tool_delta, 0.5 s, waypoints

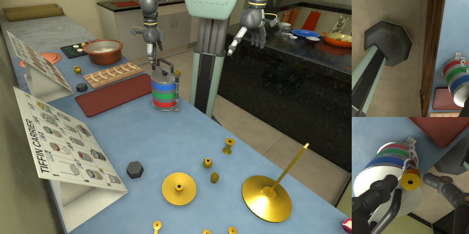R -104 371 839, 0 100 -1, 12 1 99, 31, tips 0 -25 145, 23 102 129, 0 24 146, -23 103 129. L 287 275 735, 0 100 1, -82 0 -57, 126, tips 0 85 139, 23 -84 140, 0 -84 140, -23 -84 140. Base. Camera 1456, 1 67 75, 100 -2 0

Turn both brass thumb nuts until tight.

R500500500500500472500t500501500i500500500m500499500r500499500 L500500500t500500499i500499500m500500500r500500500 B500500500
